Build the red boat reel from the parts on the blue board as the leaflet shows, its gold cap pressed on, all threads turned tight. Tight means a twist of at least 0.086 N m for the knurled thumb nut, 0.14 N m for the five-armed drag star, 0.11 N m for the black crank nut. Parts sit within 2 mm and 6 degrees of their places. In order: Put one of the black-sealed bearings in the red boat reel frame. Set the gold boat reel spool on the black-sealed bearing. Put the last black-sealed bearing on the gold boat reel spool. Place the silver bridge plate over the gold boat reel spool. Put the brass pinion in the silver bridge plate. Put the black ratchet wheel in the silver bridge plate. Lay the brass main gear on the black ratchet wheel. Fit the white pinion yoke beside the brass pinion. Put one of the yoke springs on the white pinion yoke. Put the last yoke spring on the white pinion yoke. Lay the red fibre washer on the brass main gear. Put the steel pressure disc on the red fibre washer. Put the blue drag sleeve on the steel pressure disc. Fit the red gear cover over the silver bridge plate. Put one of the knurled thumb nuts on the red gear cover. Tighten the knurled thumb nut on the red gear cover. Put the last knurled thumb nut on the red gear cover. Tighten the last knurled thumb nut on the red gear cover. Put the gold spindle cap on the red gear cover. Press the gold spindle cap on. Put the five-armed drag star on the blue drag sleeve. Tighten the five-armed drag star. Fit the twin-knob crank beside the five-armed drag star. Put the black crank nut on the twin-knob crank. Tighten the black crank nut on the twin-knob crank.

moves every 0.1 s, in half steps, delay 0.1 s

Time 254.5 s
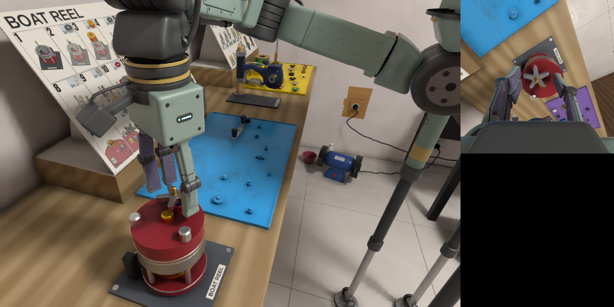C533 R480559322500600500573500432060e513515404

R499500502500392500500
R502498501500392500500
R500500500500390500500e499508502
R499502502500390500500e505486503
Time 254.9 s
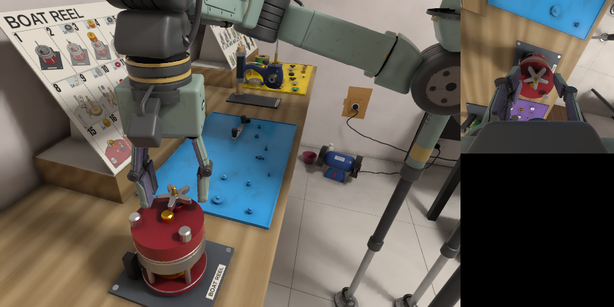C533 R480559322500600500600500508060e513516404

R498500503500388500500
R499498502500390500500
R499500502500392500500e502494501
R500502500500390500500
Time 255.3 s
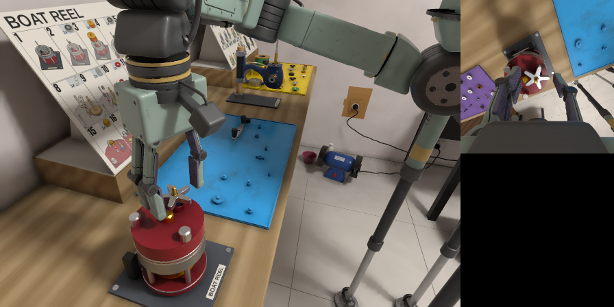C533 R480559322500600500553500585060e514515404

R500500500500392500500e498504499
R498500499500390500500
R497500501500396500500e503488499
R497500501500428500500
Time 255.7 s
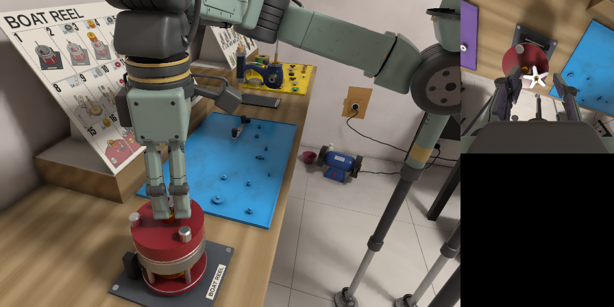C533 R480559322500600500484500599060e513516404

R500498500500460500500
R500500500500482500500
hold
hold
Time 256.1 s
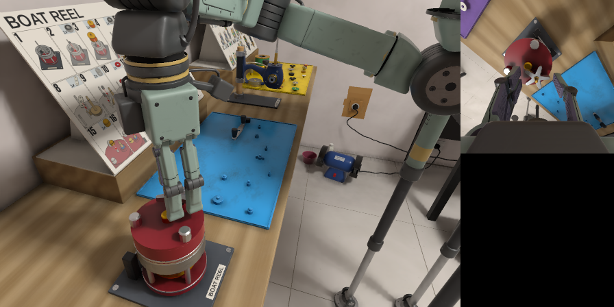C533 R479559322500600500449500586060e514515404

R500500500500502500460
R500500500500502500460
R500500500500500500460
R500500500500500500460
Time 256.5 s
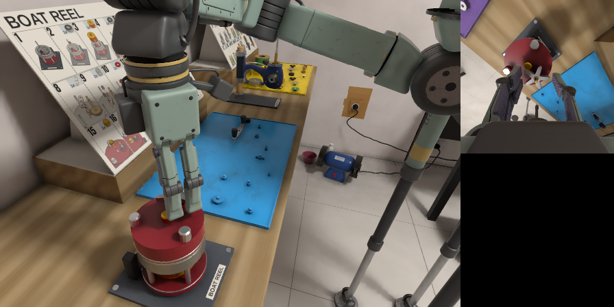C533 R479559322500600500450500587054e514515404

R500500500500500500460
R500500500500500500490
R500500500500500500490
R500500500500500500490
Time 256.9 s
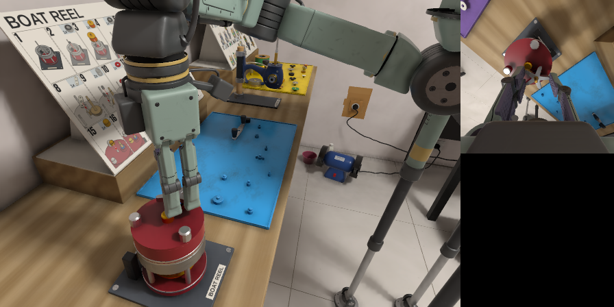C533 R479559322500600500450500586045e514515404

R500500500500508500500
R500500500500542500500
R500500500500580500500
R500500500500600500500
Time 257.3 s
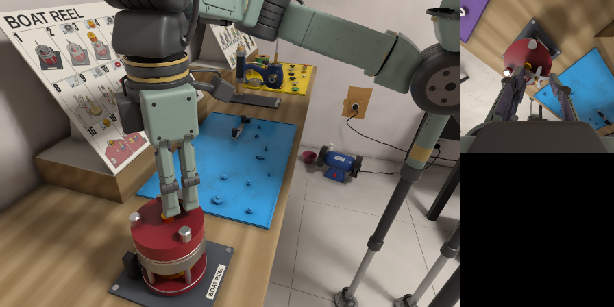C533 R479559322500600500462500592045e514514404

R501500498500604500500
R501500498500606500500
R501500498500604500500
R500500500500604500500e513466498
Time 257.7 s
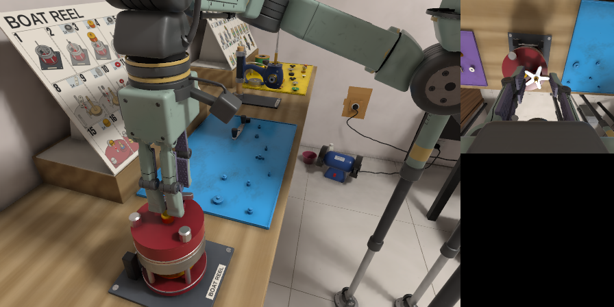C533 R480559322500600500535500594045e515509405

R500500500500602500500e510474499
R501500498500604500500e500498500
R501500498500604500500
R501500498500604500500e502492497
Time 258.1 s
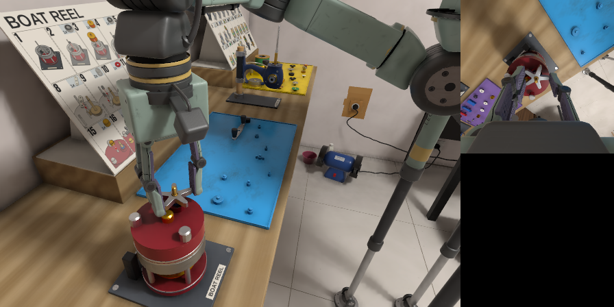C533 R480559322500600500591500543045e517505404

R500500500500604500500e498506499
R500500500500604500500
R500500500500606500500e498502499
R500500500500604500500e497506498
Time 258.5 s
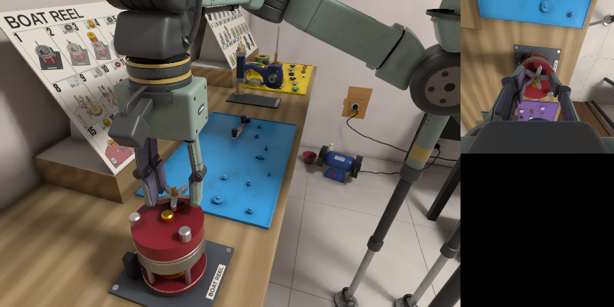C533 R480559321500600500595500467045e517504404

R500500500500602500500
R500500500500604500500e498504499
R500500500500602500500e496508500
R500500500500602500500
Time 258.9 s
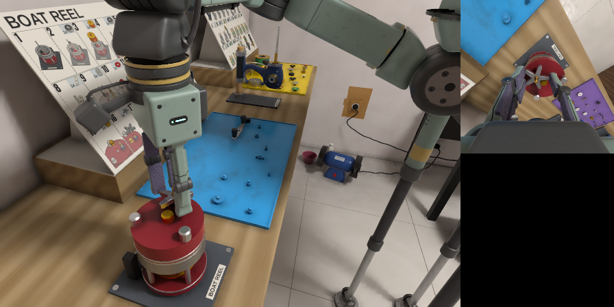C533 R480559321500600500536500407045e516505404

R500500500500606500500e500502500
R499500502500604500500
R499500502500602500500e502498501
R500500500500604500500e496510502
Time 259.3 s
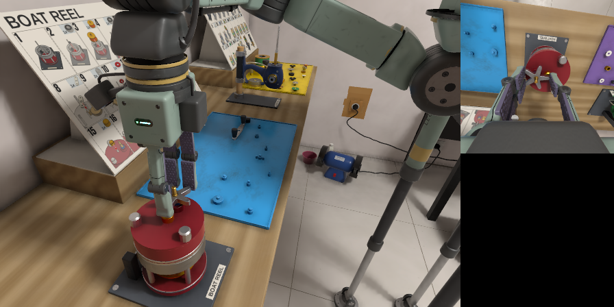C533 R479559321500600500470500405045e517504403

R500500500500602500500
R500500500500604500500
R500500500500598500500
R500500500500560500500
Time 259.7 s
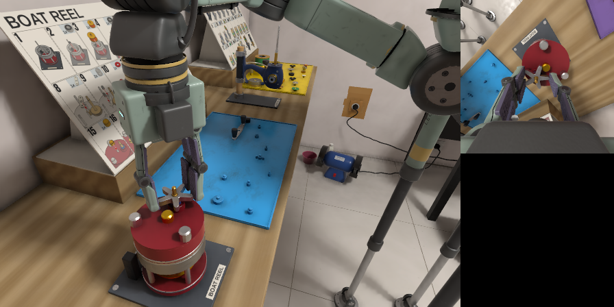C533 R479559322500600500411500454045e517503403

hold
hold
R500500500500500500500
R500500500500500500515
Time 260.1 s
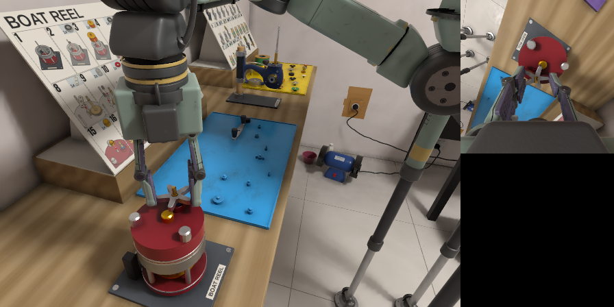C533 R479559322500600500402500478045e518501403

hold
hold
hold
R500500500500494500500
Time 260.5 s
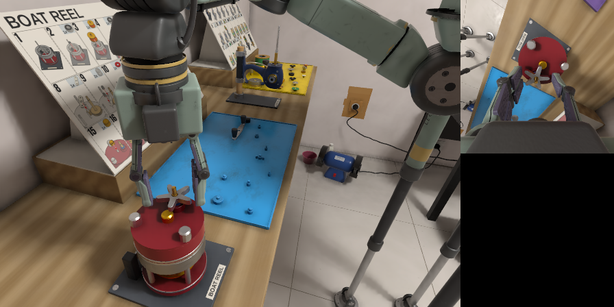C533 R479559322500600500402500479059e518501403

R501500498500456500500
R501500498500412500500e488532505
R501500498500392500500
R501502498500392500500
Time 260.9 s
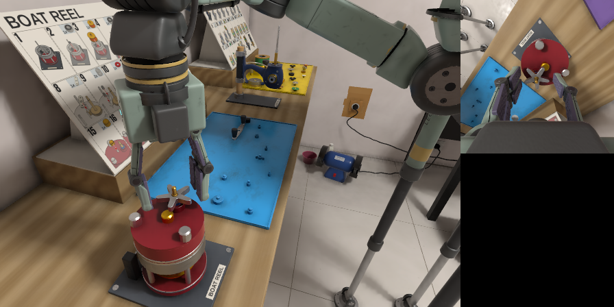C533 R479559321500600500415500448060e517504403

R501500498500390500500
R501500498500388500500
R502500501500390500500
R503500499500390500500
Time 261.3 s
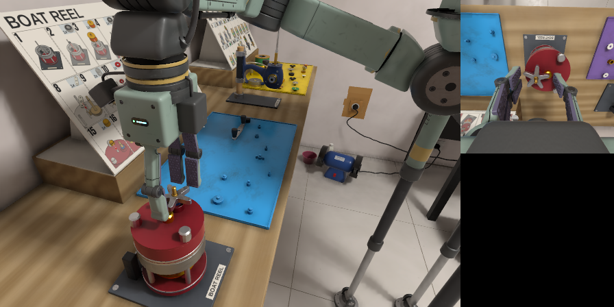C533 R479559321500600500479500402060e515510404

R502500501500388500500
R502500501500390500500
R502500501500388500500e499506502
R502500501500392500500e502496501
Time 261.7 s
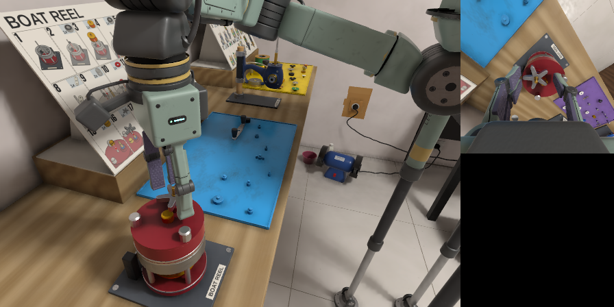C533 R480559321500600500558500419060e513514404

R502500501500392500500
R499500502500390500500
R499500502500390500500e502494501
R499500502500388500500
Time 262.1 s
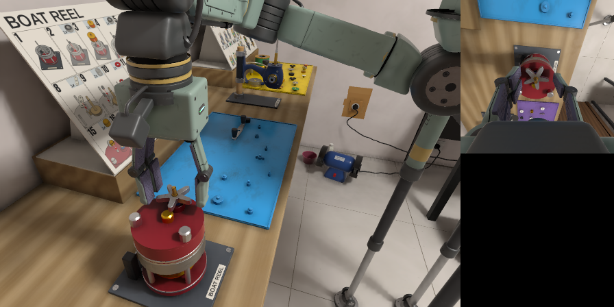C533 R480559322500600500599500487060e513516404

R502500501500392500500
R500500500500392500500e502496501
R499500502500392500500e505484503
R499498502500390500500
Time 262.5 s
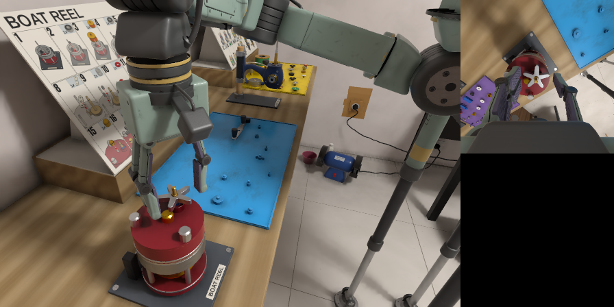C533 R480559322500600500577500564060e513515404

R497500501500392500500
R497502501500390500500e502496501
R497500501500388500500
R500498500500396500500e500500500
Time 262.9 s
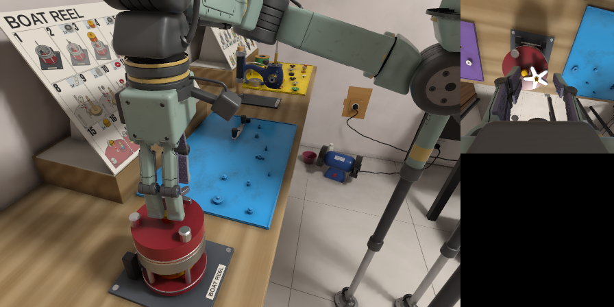C533 R479559322500600500505500600060e513515404

R498500499500426500500
R500502500500460500500
R500500500500484500500
R500500500
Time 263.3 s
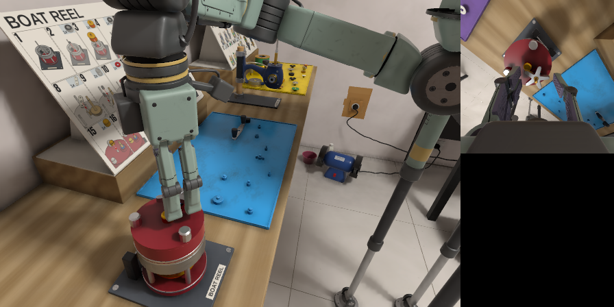C533 R479559322501600500451500587060e513516404

hold
R500500500500502500460
R500500500500500500460
R500500500500500500460
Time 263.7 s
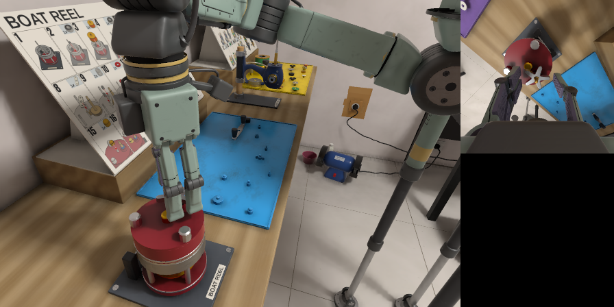C533 R479559322500600500450500586059e513516404

R500500500500500500460
R500500500500500500460
R500500500500500500490
R500500500500500500490
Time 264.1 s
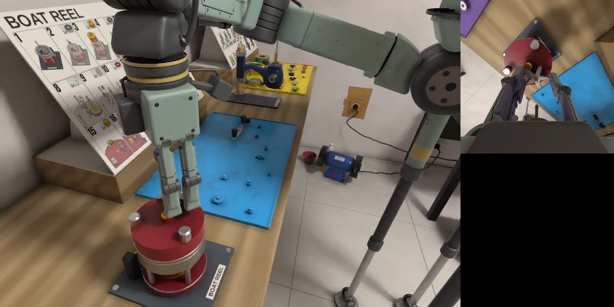C533 R479559322500600500449500586046e513516404

R500500500500500500490
R500500500500508500500
R500500500500544500500
R502500501500580500500
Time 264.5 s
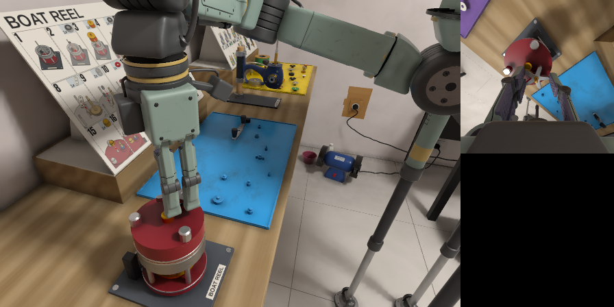C533 R479559322500600500452500587045e513515404

R503500499500598500500
R503500499500602500500
R503500499500604500500
R501500498500604500500
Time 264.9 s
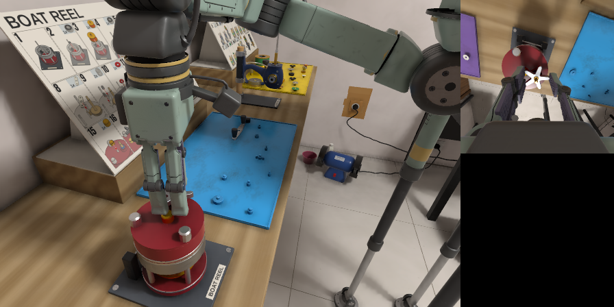C533 R480559322500600500527500596045e515510405

R501500498500602500500
R501500498500606500500
R501500498500602500500
R501500498500602500500e506482497
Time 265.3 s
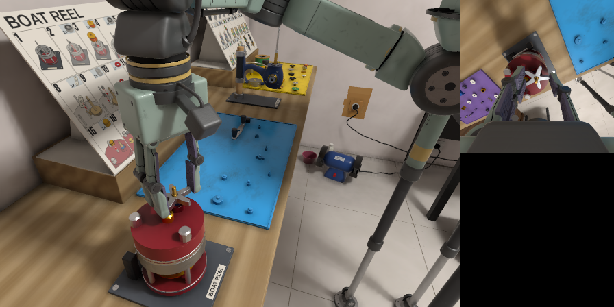C533 R480559322500600500581500559045e516506405

R501500498500604500500e498504499
R501500498500602500500
R499500497500604500500e498502499
R498500499500604500500e497506498
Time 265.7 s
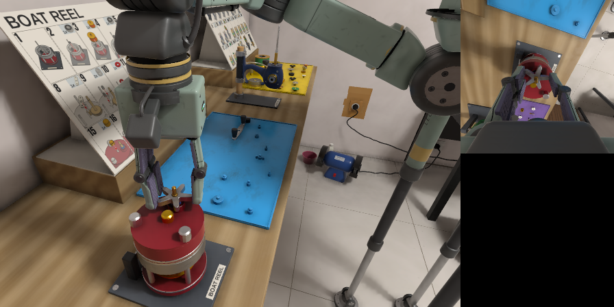C533 R480559322500600500599500486045e517504404

R498500499500604500500
R498500499500604500500e498504499
R498500499500604500500e497508498
R498500499500602500500
